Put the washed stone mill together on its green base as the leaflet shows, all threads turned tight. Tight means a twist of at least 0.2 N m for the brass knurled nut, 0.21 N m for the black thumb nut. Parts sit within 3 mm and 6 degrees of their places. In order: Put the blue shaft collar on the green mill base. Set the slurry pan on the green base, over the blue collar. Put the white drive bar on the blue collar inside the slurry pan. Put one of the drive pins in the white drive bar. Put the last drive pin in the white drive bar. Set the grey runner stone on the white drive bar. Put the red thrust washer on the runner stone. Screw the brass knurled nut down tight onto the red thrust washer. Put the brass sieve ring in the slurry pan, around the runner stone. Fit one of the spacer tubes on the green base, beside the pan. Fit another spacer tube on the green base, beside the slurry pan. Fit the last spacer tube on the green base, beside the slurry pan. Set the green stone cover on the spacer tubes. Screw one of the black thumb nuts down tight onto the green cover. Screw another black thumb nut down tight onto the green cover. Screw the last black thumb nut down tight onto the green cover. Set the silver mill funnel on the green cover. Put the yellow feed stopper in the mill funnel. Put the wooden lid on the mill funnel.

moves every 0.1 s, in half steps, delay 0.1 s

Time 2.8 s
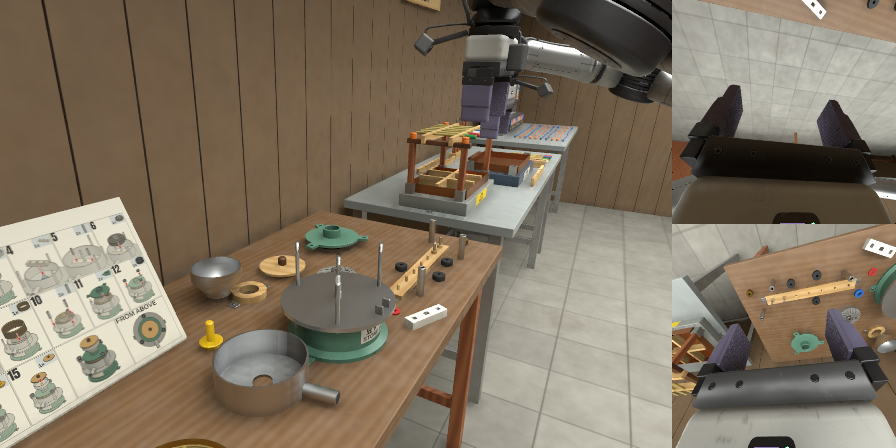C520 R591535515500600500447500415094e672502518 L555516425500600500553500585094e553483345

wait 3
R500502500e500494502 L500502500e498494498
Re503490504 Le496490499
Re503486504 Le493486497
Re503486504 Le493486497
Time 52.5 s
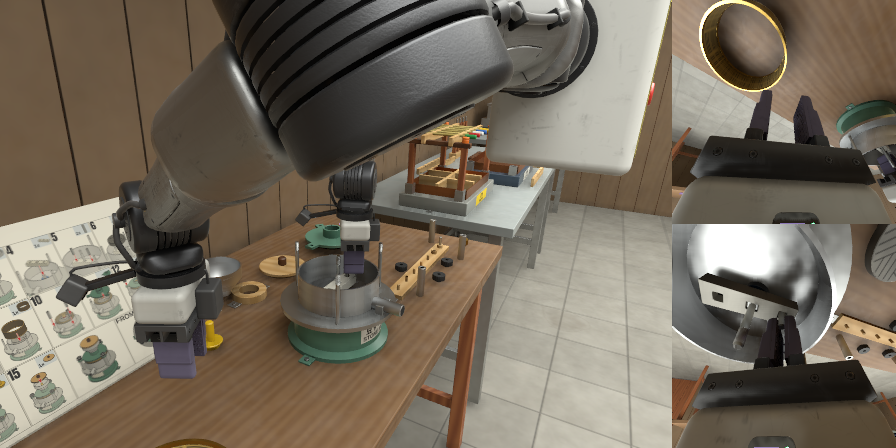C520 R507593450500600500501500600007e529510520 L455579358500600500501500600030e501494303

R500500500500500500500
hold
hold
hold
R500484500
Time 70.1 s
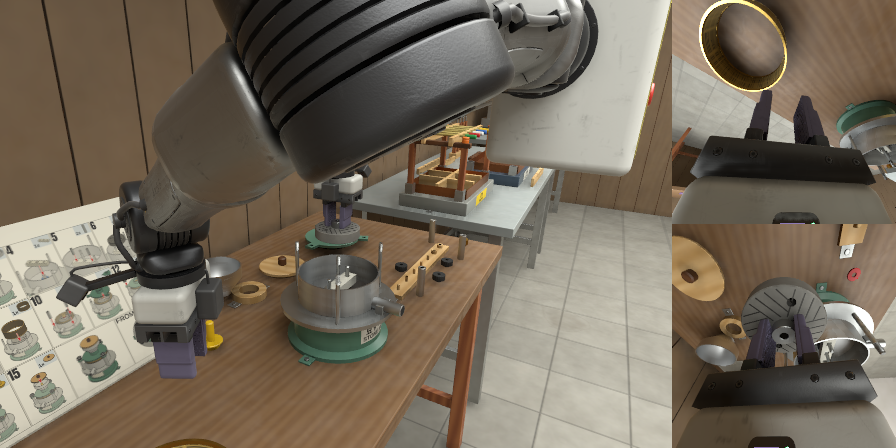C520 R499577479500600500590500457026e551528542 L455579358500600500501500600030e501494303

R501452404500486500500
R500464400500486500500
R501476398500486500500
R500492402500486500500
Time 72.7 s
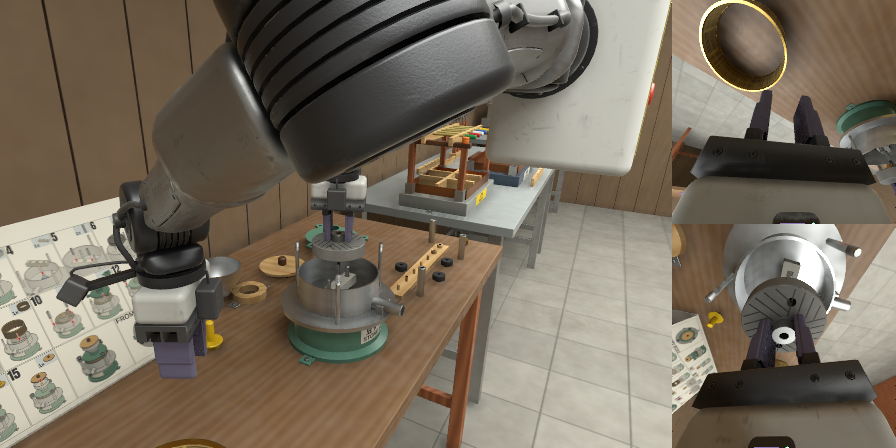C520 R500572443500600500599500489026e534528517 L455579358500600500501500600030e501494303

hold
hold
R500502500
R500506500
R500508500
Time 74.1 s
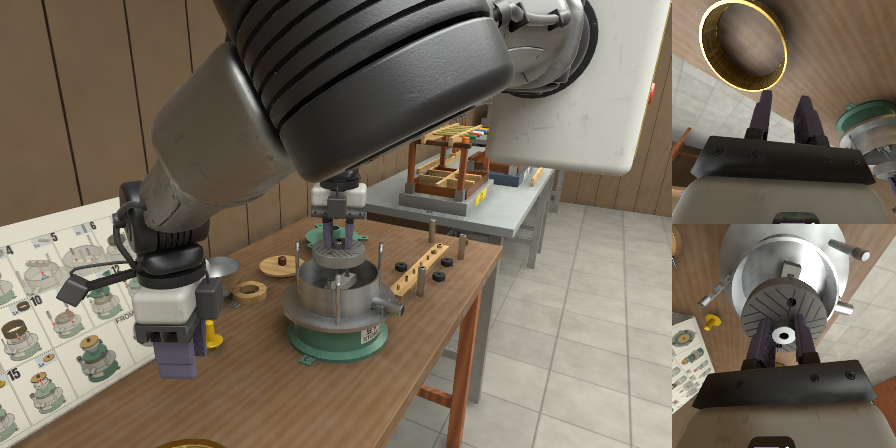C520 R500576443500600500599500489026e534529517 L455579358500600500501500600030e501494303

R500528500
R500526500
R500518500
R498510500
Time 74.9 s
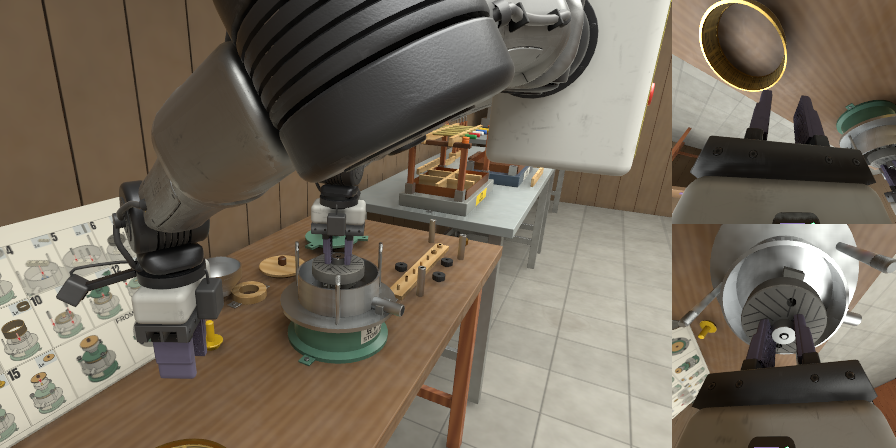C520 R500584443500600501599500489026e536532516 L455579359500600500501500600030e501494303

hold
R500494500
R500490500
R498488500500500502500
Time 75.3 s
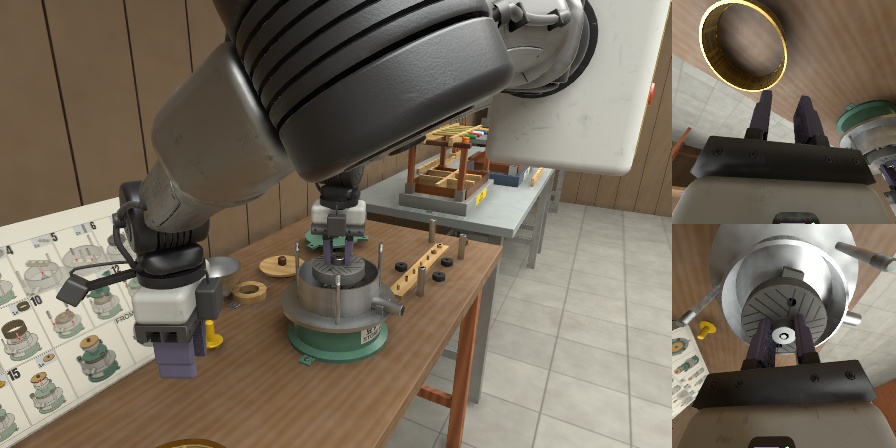C520 R500584443500600501599500489026e536532516 L455579358500600500501500600030e501494303

R498490500
hold
R500494500
hold
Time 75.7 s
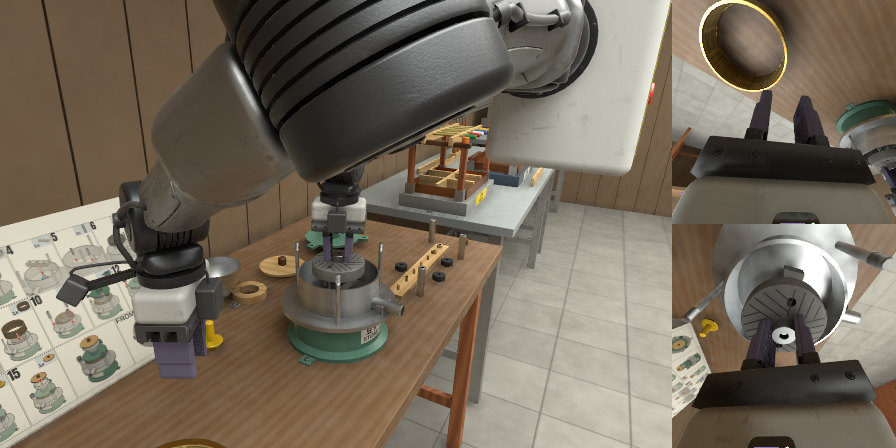C520 R500583443499600501599501489026e535532516 L455579358500600500501500600030e501494303

hold
hold
R500500500500502500500
R500504500498504500500
R500508500
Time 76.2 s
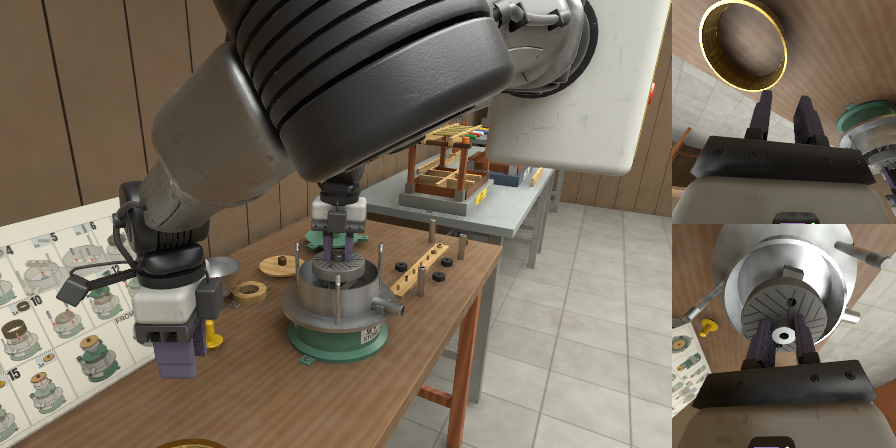C520 R500583443499600501599501488026e536532516 L455579358500600500501500600030e501494303

R500508500
R500504500
hold
hold
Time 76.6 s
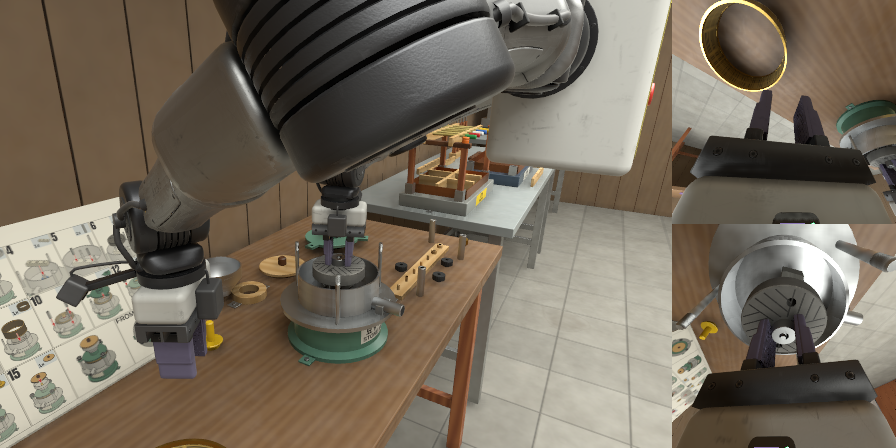C520 R500585443499600500599501487026e536533516 L455579358500600500501500600030e501494303

R498506500
R498516500
R500518500
R500514500
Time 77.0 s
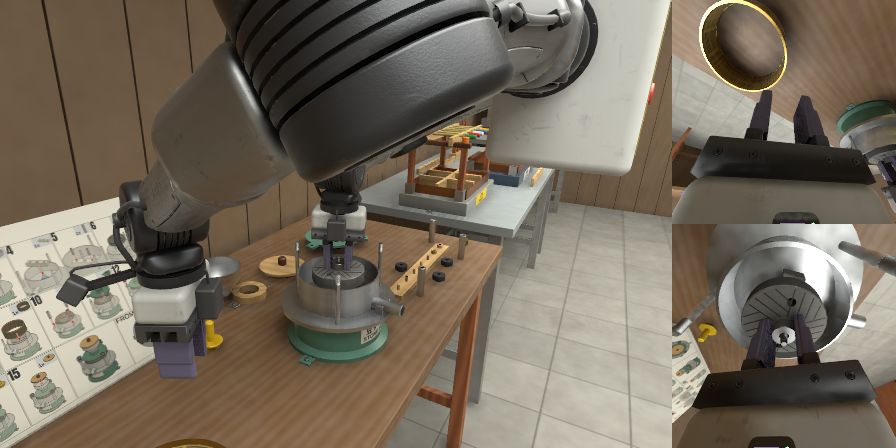C520 R500588443499600500599501487026e537534516 L455579358500600500501500600030e501494303

hold
R500500500
hold
R500498500
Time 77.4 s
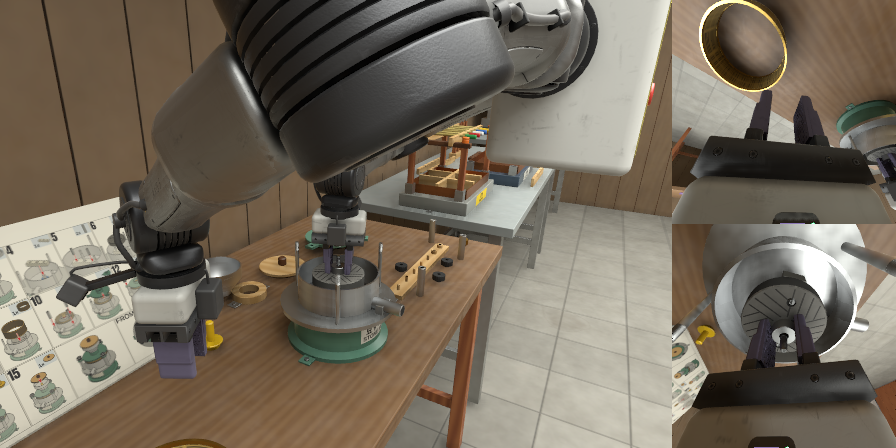C520 R500589443499600500599501487026e537535515 L455579358500600500501500600030e501494303

R500502500500500498513
hold
hold
hold
R500500500
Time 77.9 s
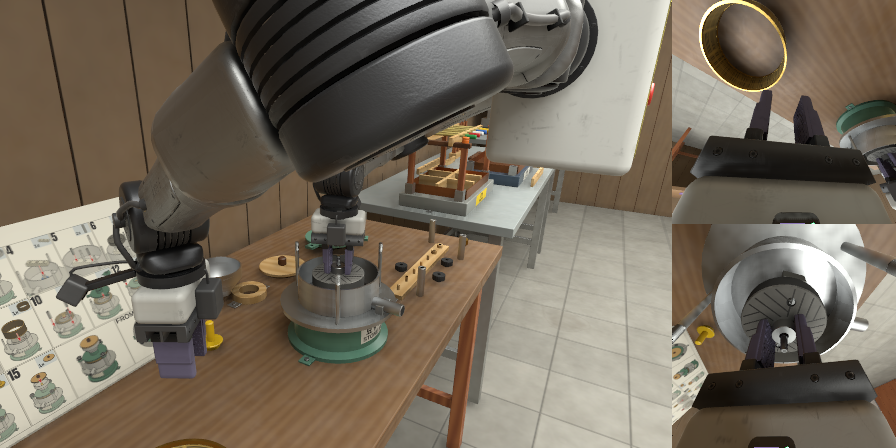C520 R500589443500600500599500487036e537535515 L455579358500600500501500600030e501494303

hold
hold
hold
R500484500
R500466500500500500506
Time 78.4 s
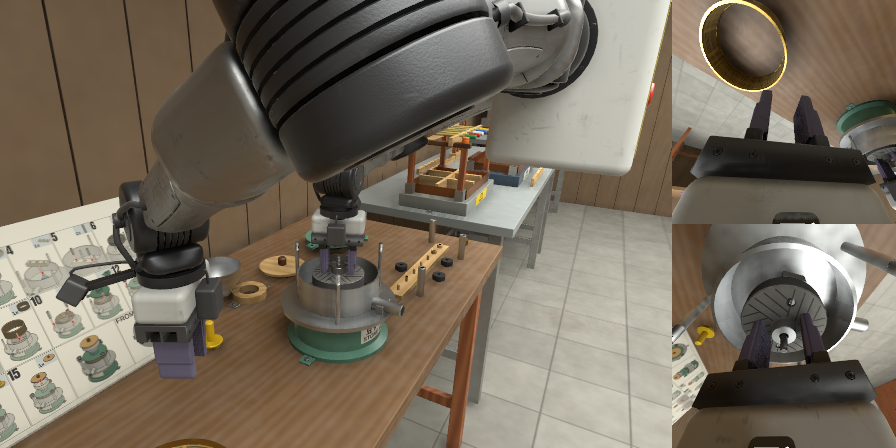C520 R500589443500600500599500487039e537535515 L455579358500600500501500600030e501494303

R500452502
R502450500502498502500
R516460489506490501500
R534472475510480500500
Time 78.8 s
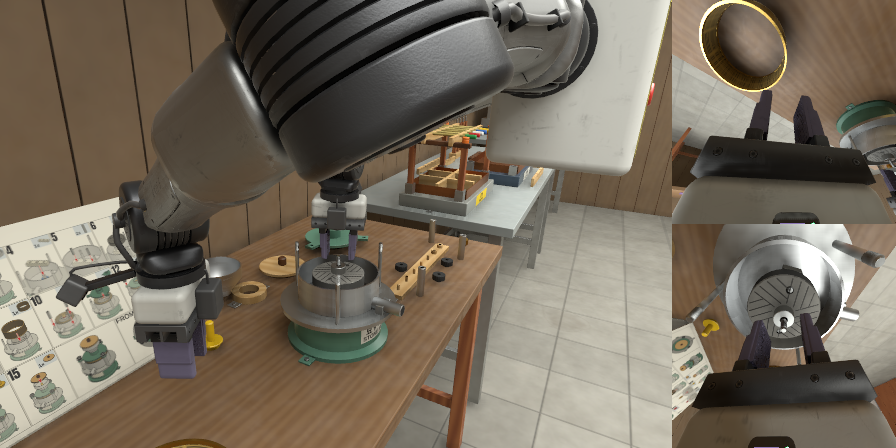C520 R500579443499600501599501489041e534530516 L455579359500600500501500600030e501494303

R554484466518464498500
R570492465527452501500
R572498471529446504500
R566502482530444506500
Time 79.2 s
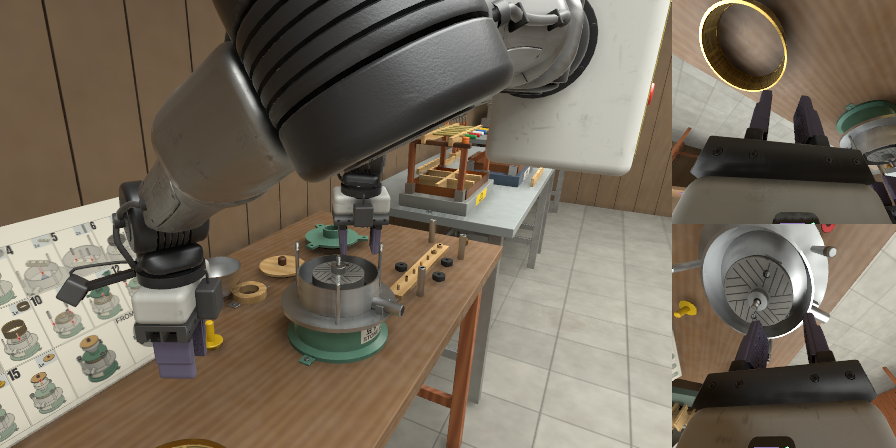C520 R513576436496599516598501517045e529526508 L455579358500600500501500600030e501494303

R558506496528444508500
R552512506527444513500
R546516517526446515500
R540520524524446517500
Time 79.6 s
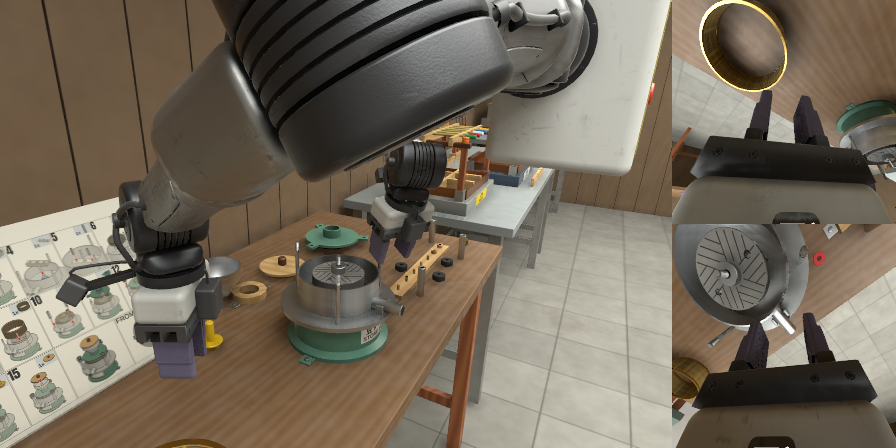C520 R525578435478593531583501556045e526521501 L455579358500600500501500600030e501494303

R534526536521444520500
R530534545519444523500
R523542554517446523500e506506517
R519550561513446524500e522534547
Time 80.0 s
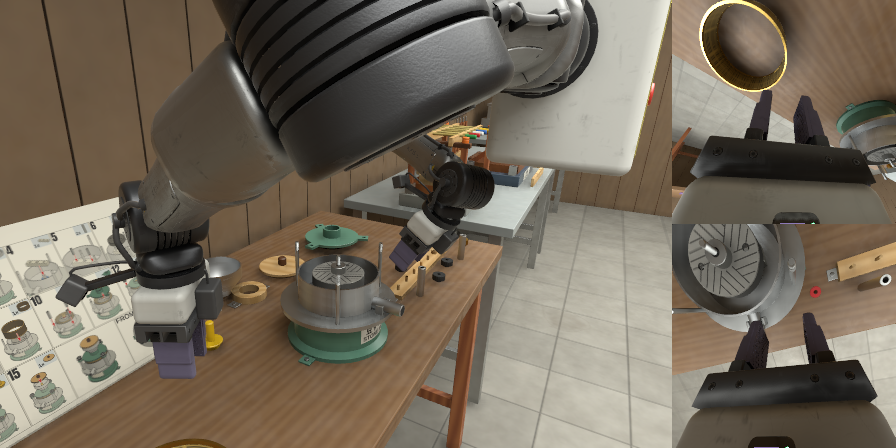C520 R532584444451582530553501585045e524517501 L455579358500600500501500600030e501494303

R514564569511450522500e537550570
R510574567507456523500e549556578
R503580555504468518500e561566579
R500580539502478512500e571572575
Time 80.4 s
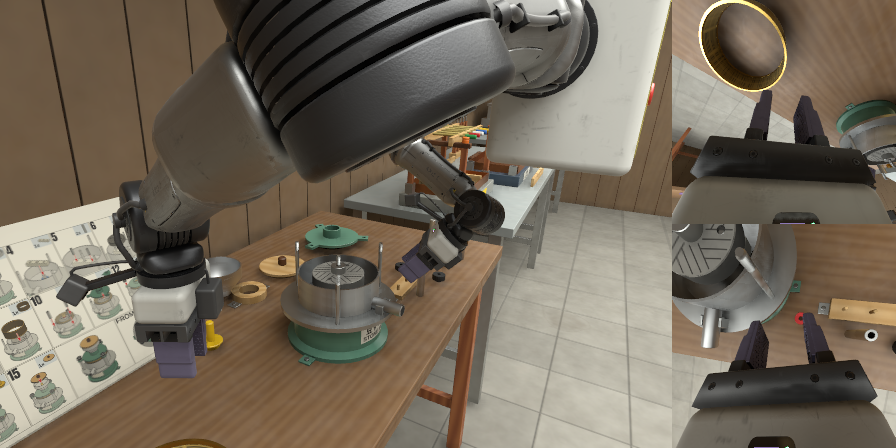C520 R534598458430570515520500598045e534529516 L455579359500600500501500600030e501494303

R499562523501488506500e558556551
R500538510e536534525
R498518500498498502500e521520512
R498510498e517516511
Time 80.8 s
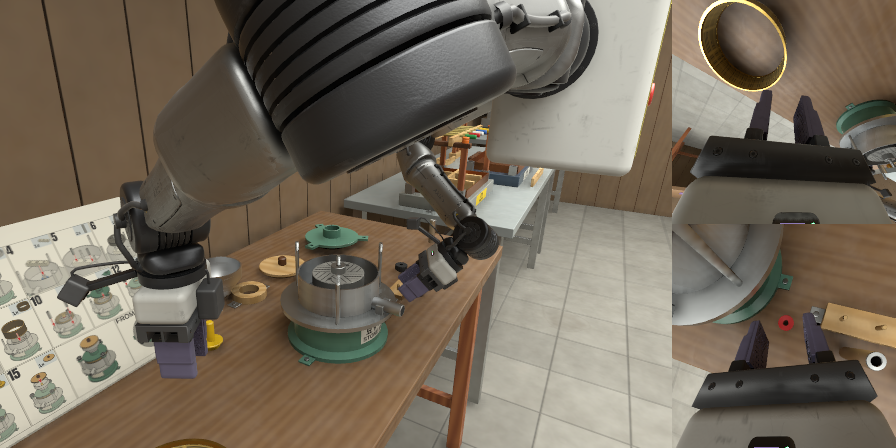C520 R535610462427567510513500599045e544538524 L455579358500600500501500600030e501494303

R500506500e517514511
Re517512511
R498502500e517512511
Re516510509
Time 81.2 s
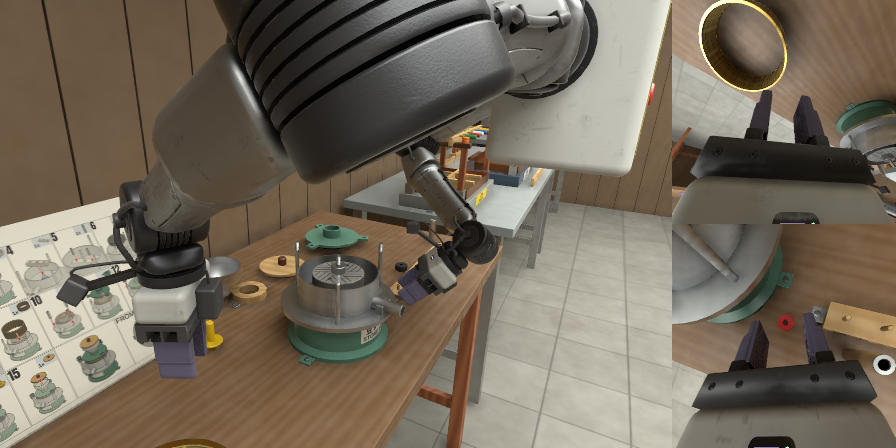C520 R534611462426567509512500599045e547541526 L455579358500600500501500600030e501494303

R500500500
hold
hold
hold
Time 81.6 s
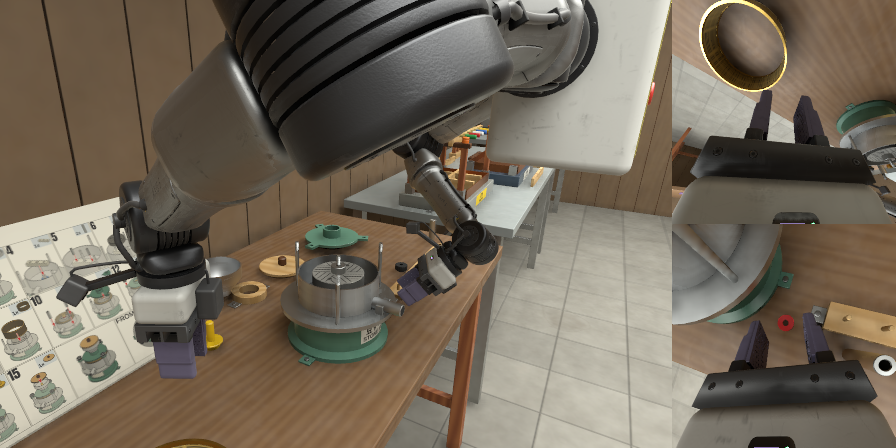C520 R534611462426567509512500599045e548542527 L455579358500600500501500600030e501494303

R494508499e507508503
R486518501e516516507
R478528502e524522507
R476530501500500500460e528524508
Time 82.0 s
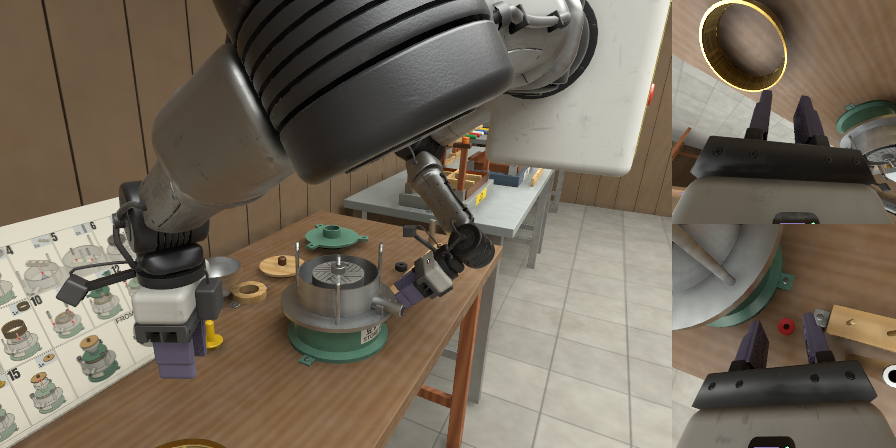C520 R531615462426567509512500599045e551544528 L455579358500600500501500600030e501494303

R478526502500500500460e526520505
R484520501500500500460e519516504
R490512502
R496504501500500500460
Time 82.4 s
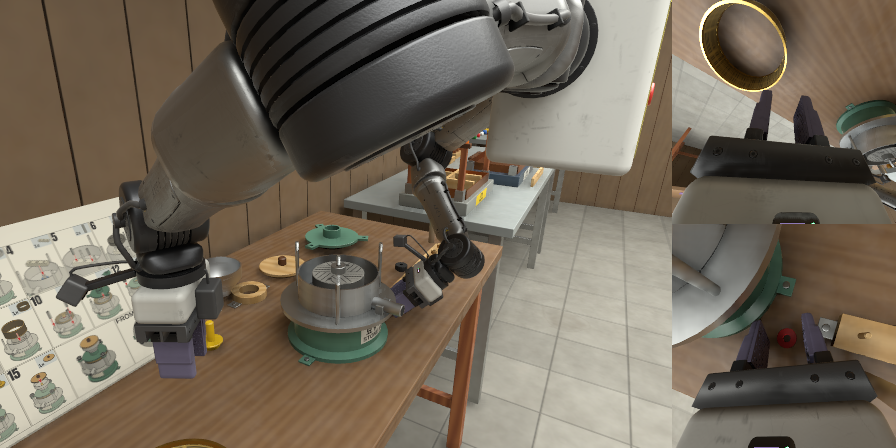C520 R528619463426567509513500599033e555548529 L455579358500600500501500600030e501494303

R500500500500500500467
R500500500
hold
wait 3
R510488498e516508509
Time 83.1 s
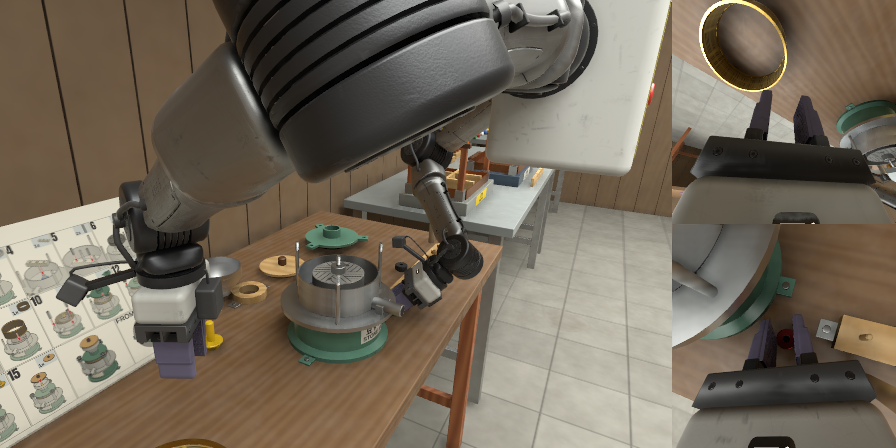C520 R528619463426567509513500599023e555548529 L455579358500600500501500600030e501494303

R522476498e533514520
R528468498e539518522
R528464496e539518521
R515456495e535512519
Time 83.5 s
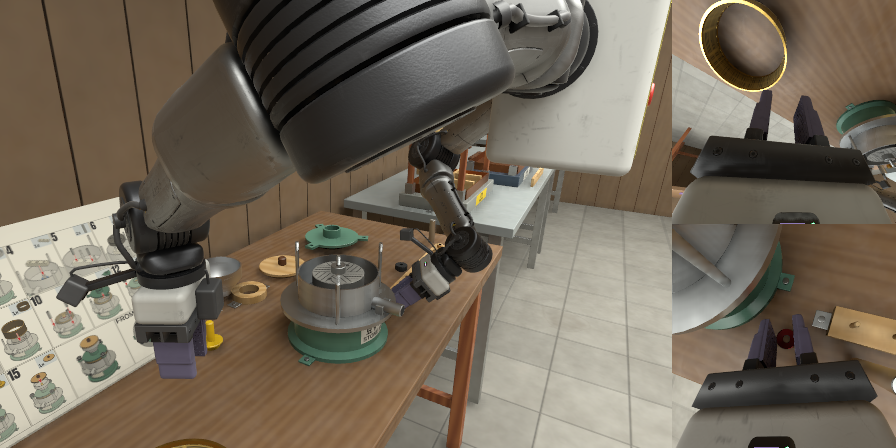C520 R533613462426567509512500599023e563551533 L455579358501600500501500600030e501495303

R505446495e528506517
R496426491
R492410483
R488402470500498500500
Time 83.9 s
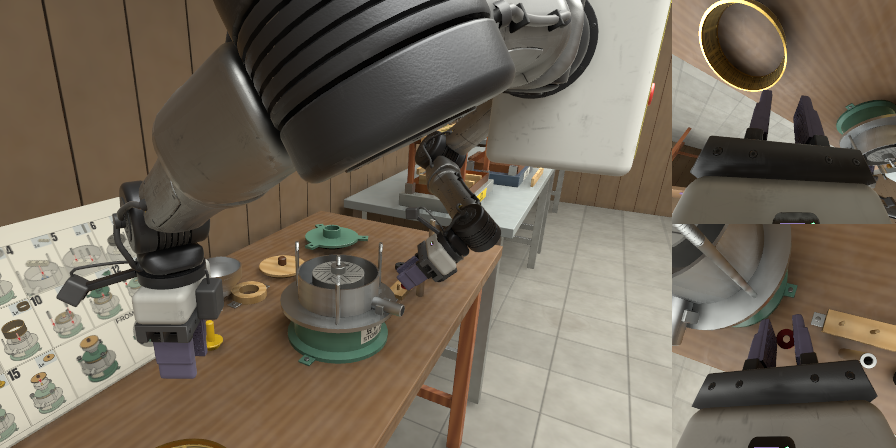C520 R533598460426567509512500599023e564550535 L455579359500600500501500600030e501494303

R481404459500496500500
R471410451
R460416447500496502500
R446426446500494500500
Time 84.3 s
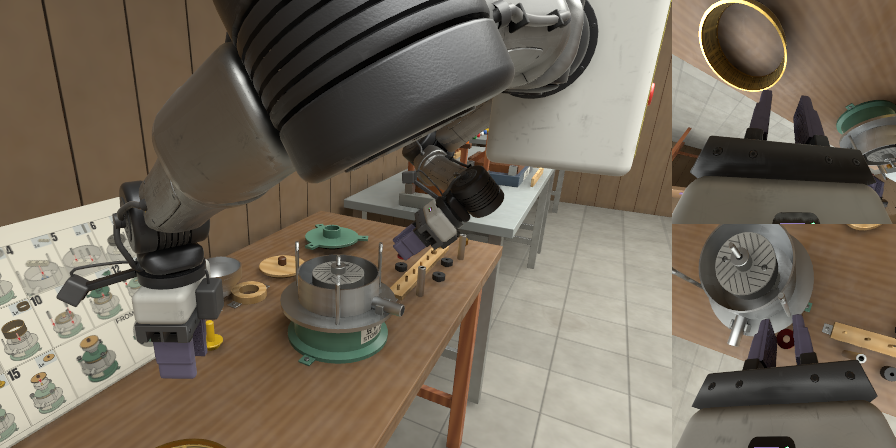C520 R527578450426567507510500600023e553547528 L455579358500600500501500600030e501494303

R432438449500494500500
R416458460500494500500
R405480475500492502500
R405504493498492502500
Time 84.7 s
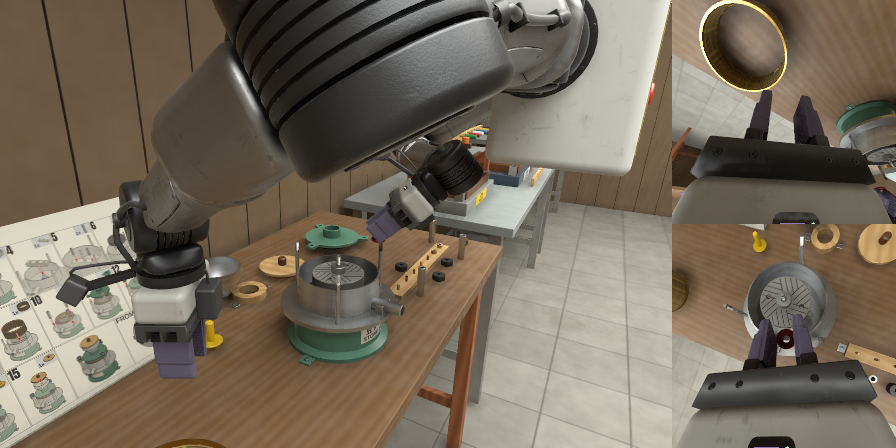C520 R510569441426567504505499600023e543540521 L455579358500600500501500600030e501494303

R416520509498494500500
R443526512500496500500
R471524510
R491520504
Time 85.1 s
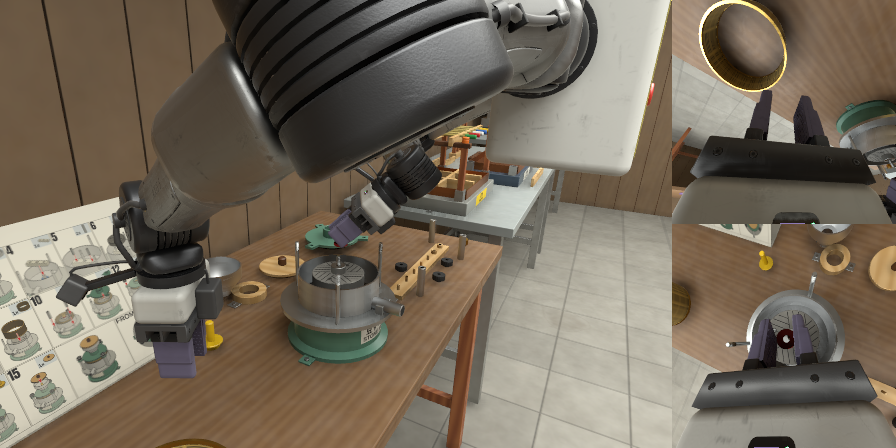C520 R497573443426567502502500600023e542537523 L455579358500600500501500600030e501494303

R498514502
hold
R500504502
hold
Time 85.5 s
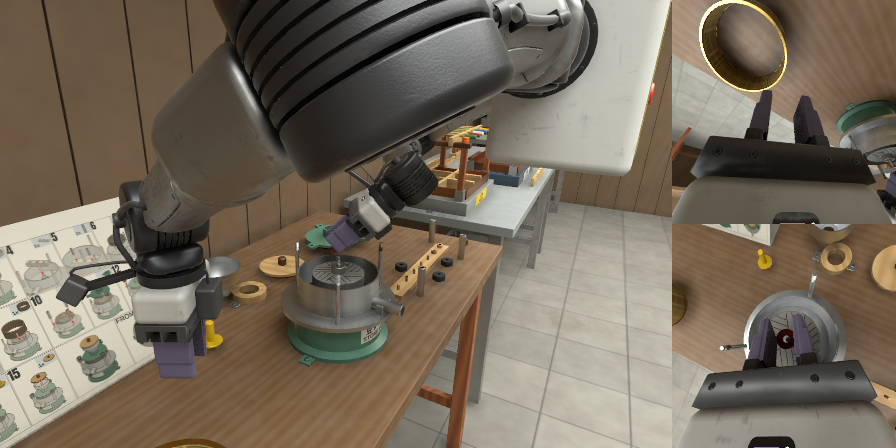C520 R497575443425567502502500600023e543538523 L455579358500600500501500600030e501494303

hold
hold
R500504500
R500510500
R502512500
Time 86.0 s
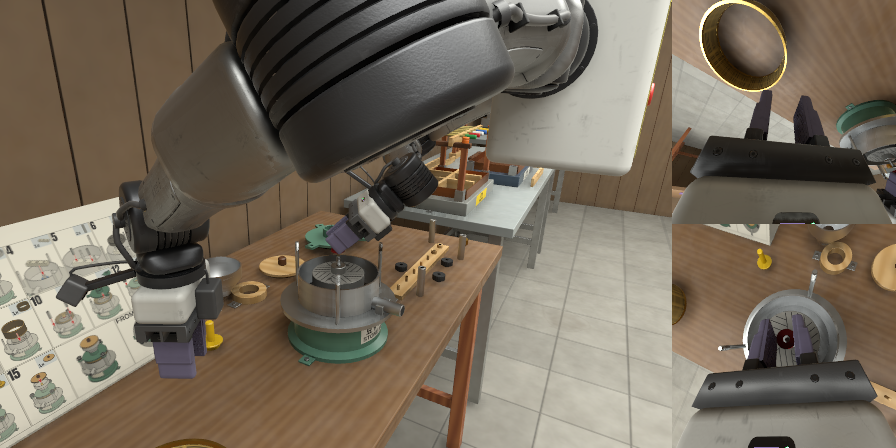C520 R497576443425567502502500600023e543538523 L455579358500600500501500600030e501494303

R502512502
R500512500
R500510500
R500506500
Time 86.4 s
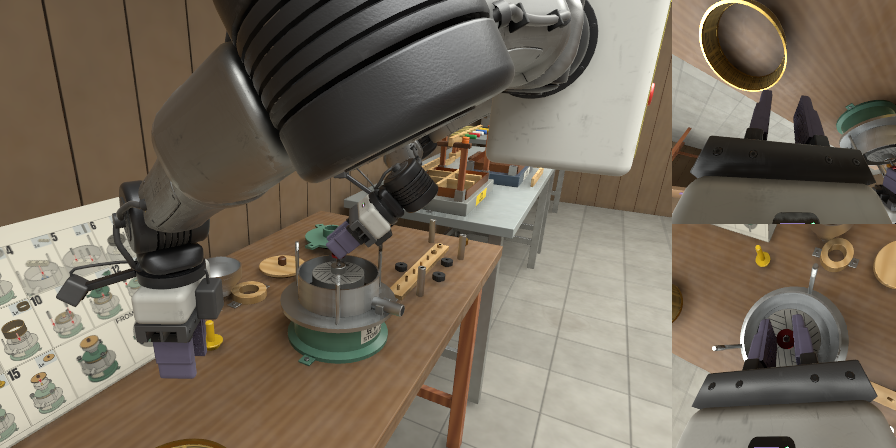C520 R497578443426567502502500600023e544540523 L455579358500600500501500600030e501494303

hold
hold
hold
R500510500
R500518500
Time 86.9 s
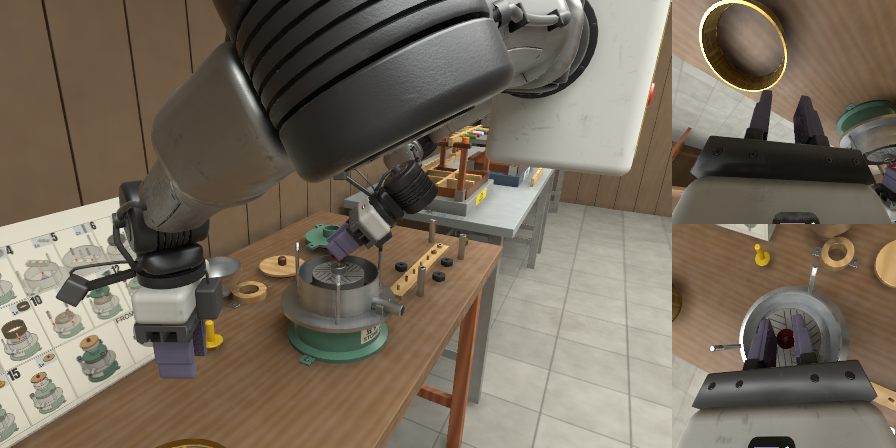C520 R497579443425567502502500600023e544540523 L455579358500600500501500600030e501494303

R500520500
R500516500
R500510500
hold
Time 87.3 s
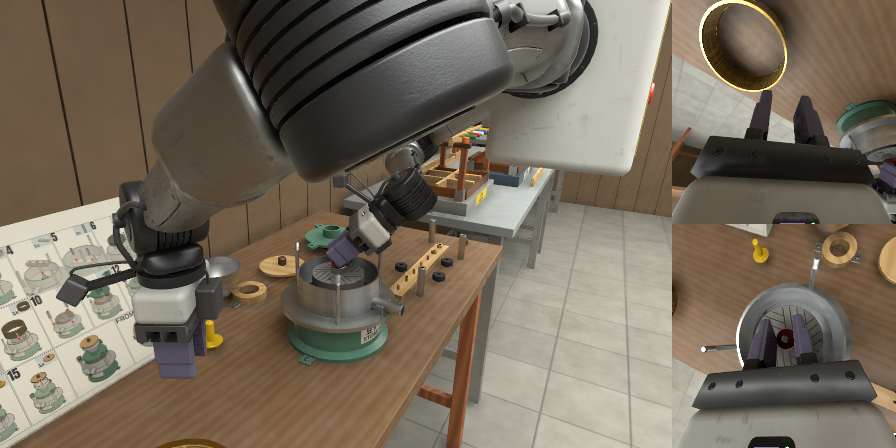C520 R497582443425567502502500600023e545541522 L455579358500600500501500600030e501494303

hold
R500502500500498500513
hold
hold
hold
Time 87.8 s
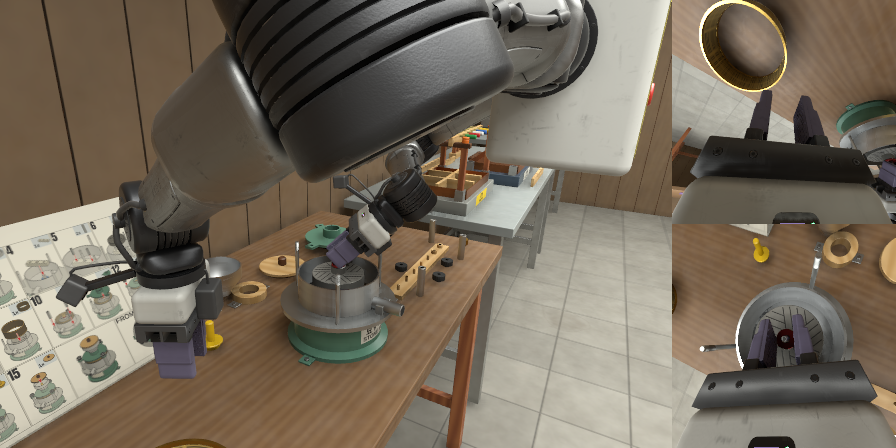C520 R497582443425567501501500600023e545541522 L455579358500600500501500600030e501494303

hold
hold
hold
hold
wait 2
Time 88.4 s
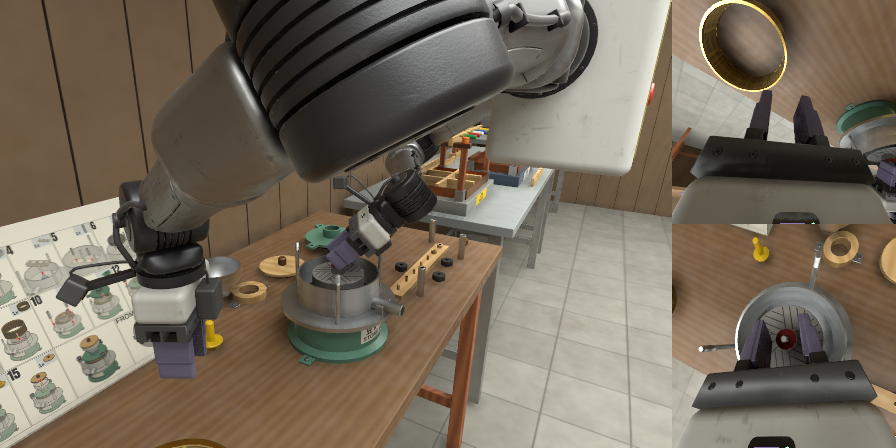C520 R497583443425567501501500600036e545541522 L455579358500600500501500600030e501494303

R500484500
R500466500500500498510
R501462504
R504468511500502498500
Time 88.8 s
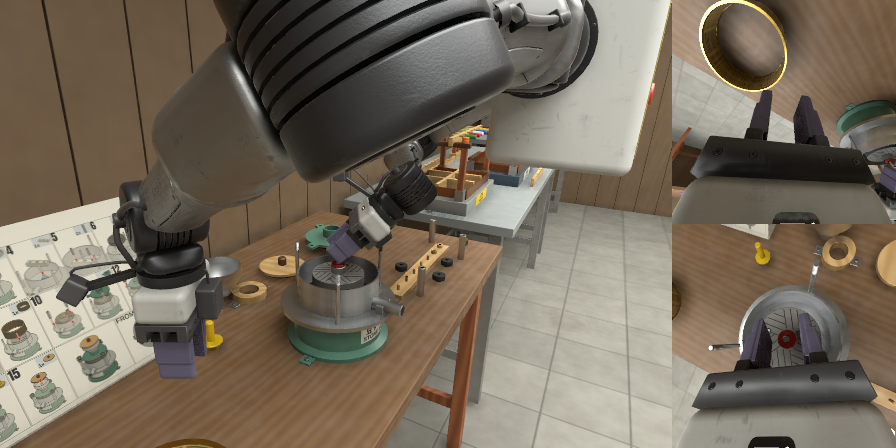C520 R497577443426567501501500600036e544539523 L455579358500600500501500600030e501494303

R516480536499504494500
R527490560500504490500
R540500584501504485500
R548506596501504484500
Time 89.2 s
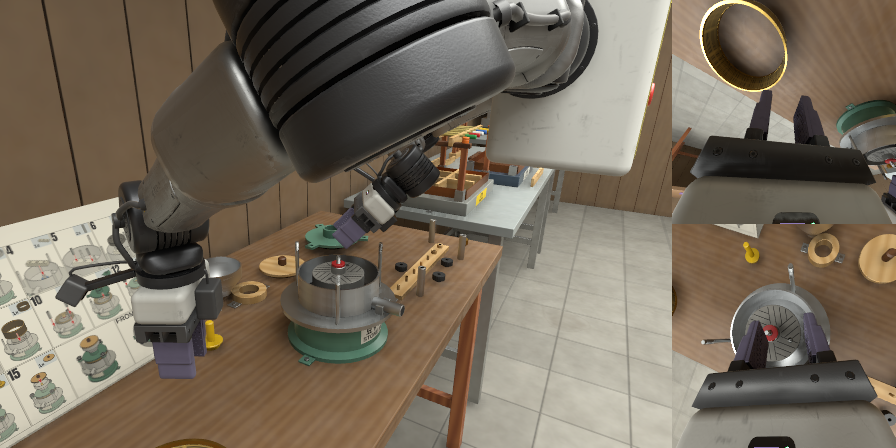C520 R502574455431572503504500600046e549535534 L455579358500600500501500600030e501494303

R553510599499506484500
R557514598498506482500
R561516596498506482500
R561516596498506482500
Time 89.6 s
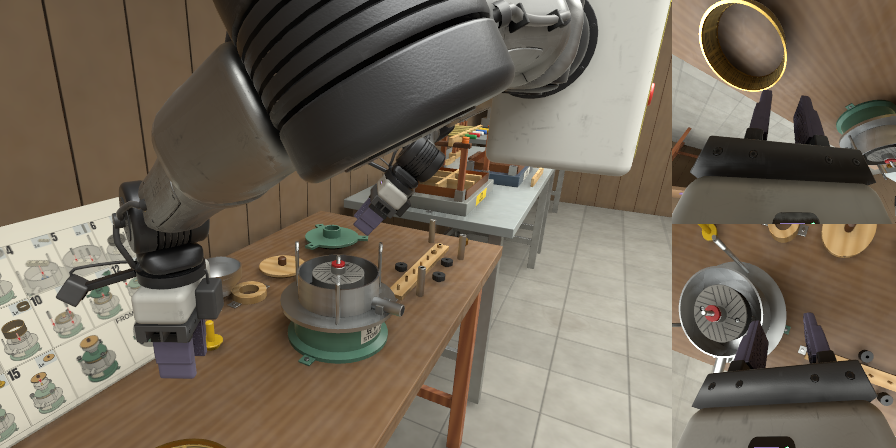C520 R515577476441580505508500600046e564530552 L455579358500600500501500600030e501494303

R562516593498506482500
R564518593498506482500
R568518590498506482500
R569520588498506480500
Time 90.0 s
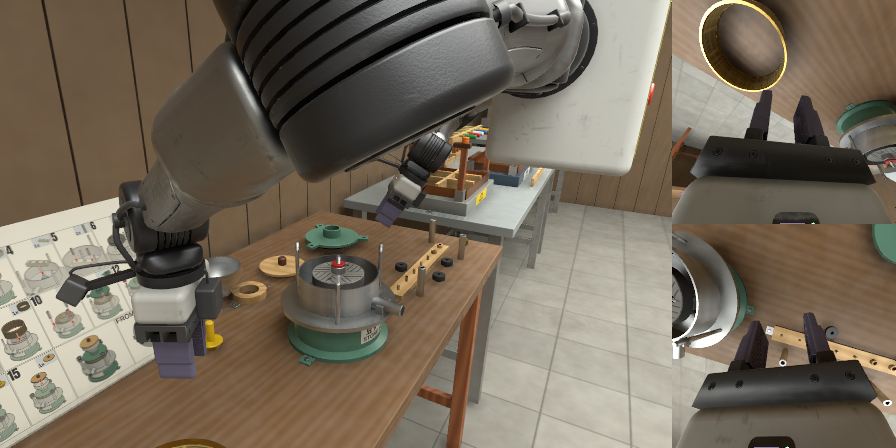C520 R529581496452588506512500599046e585523566 L455579358500600500501500600030e501494303

R569520588498506480500
R571522585498504482500
R575522585498504482500
R577524584498506482500
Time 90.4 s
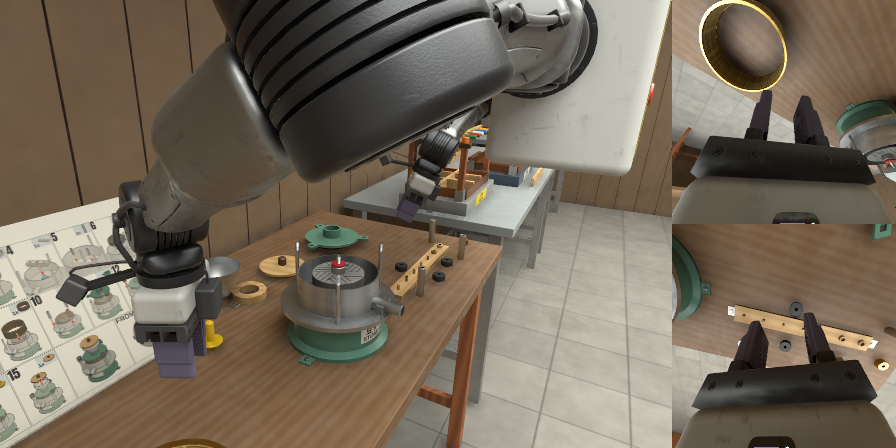C520 R544585515465593506516500599046e607514573 L455579358500600500501500600030e501494303

R576524582496506482500
R576526580496506482500
R577526578496506482500
R581528575496506482500
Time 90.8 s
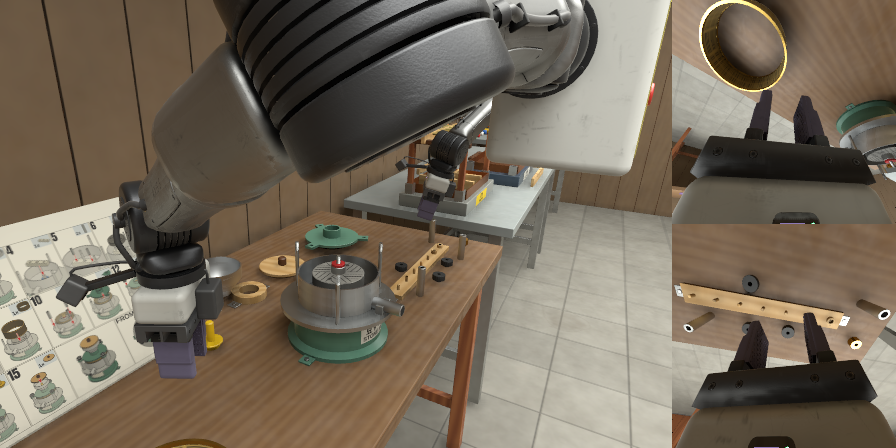C520 R561591532477597504520500598046e628506573 L455579358500600500501500600030e501494303

R582532573496506482500
R582534573498506482500
R584536568497504484500
R583540565497504484500
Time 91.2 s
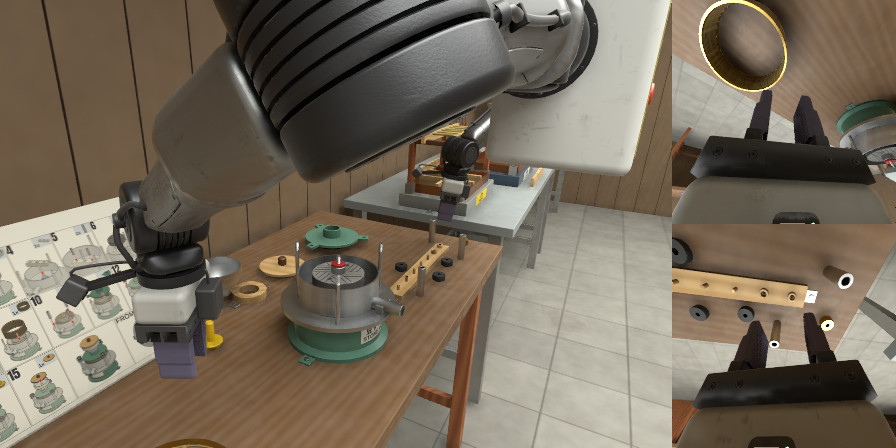C520 R579598547490599502524500597046e643502570 L455579358500600500501500600030e501494303

R577546558497506484500
R567548549497504486500
R547540531498502492500
R526528515499502496500
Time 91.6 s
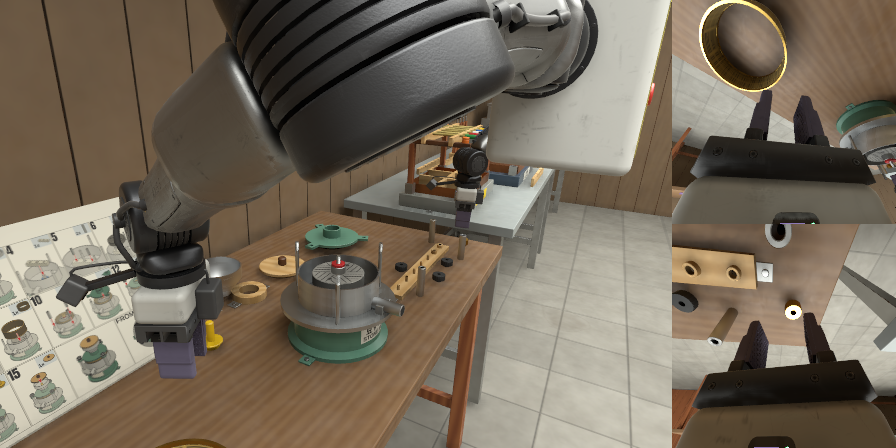C520 R593607558499600500527500596046e648501568 L455579358500600500501500600030e501494303

R507518507
R500512502
R500506500
R500504500
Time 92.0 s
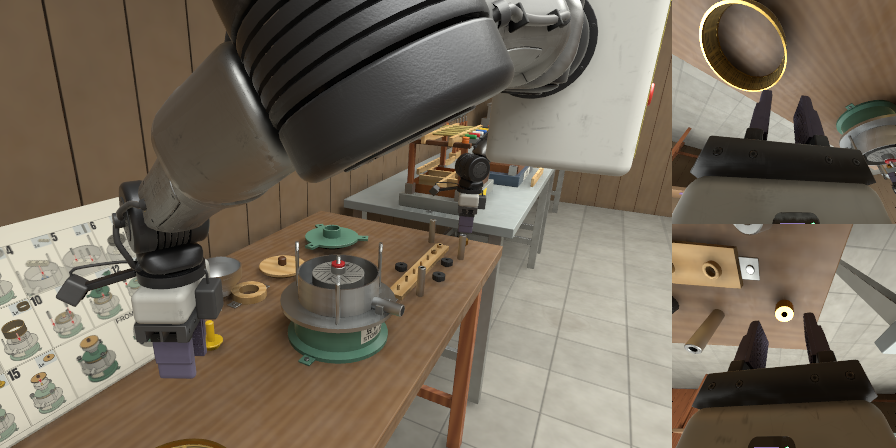C520 R594610558500600500527500596046e647502569 L455579358500600500501500600030e501494303

R500502500
hold
hold
R500512500
R500524500
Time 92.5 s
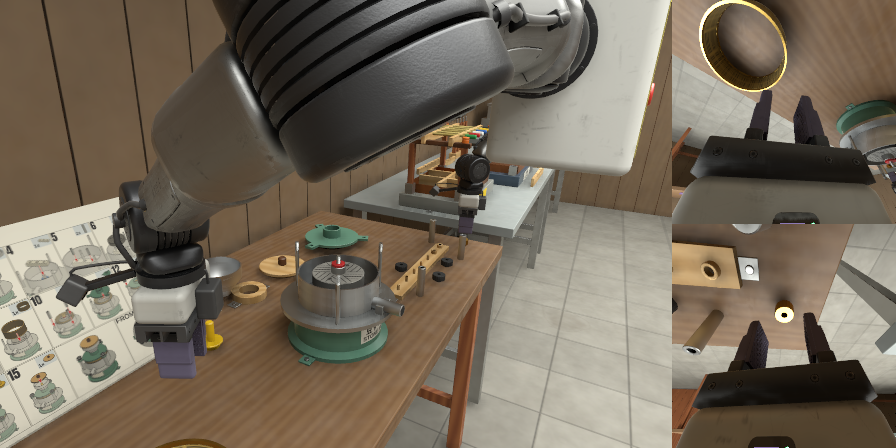C520 R594611558500600500527500596046e646503569 L455579358500600500501500600030e501494303

R498534500
R498536500500500500460
R500534500500500500460
R500528500500500500460
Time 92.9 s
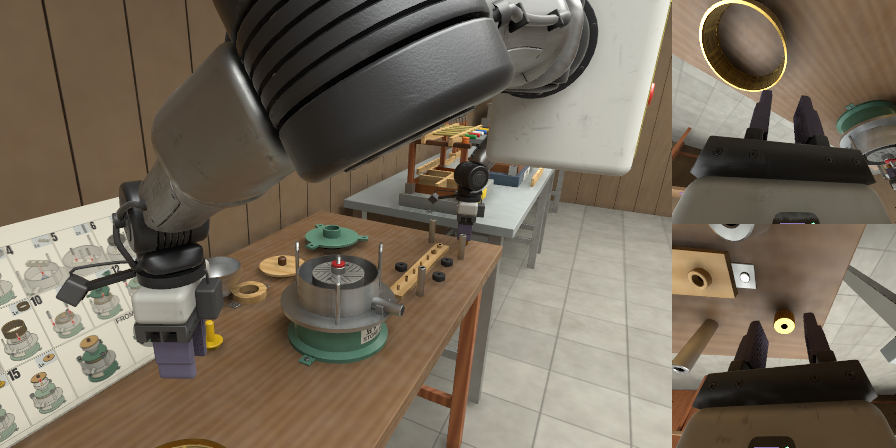C520 R594618559500600500527500596046e641507570 L455579358500600500501500600030e501494303

R500516500
R500504500500500500460
hold
hold
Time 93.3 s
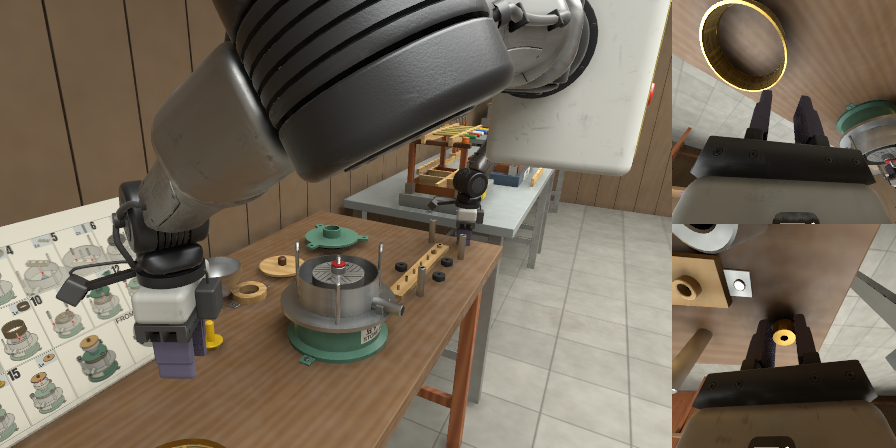C520 R594621559500600500527500596025e640508570 L455579358500600500501500600030e501494303

hold
hold
hold
R500484500
R498464498
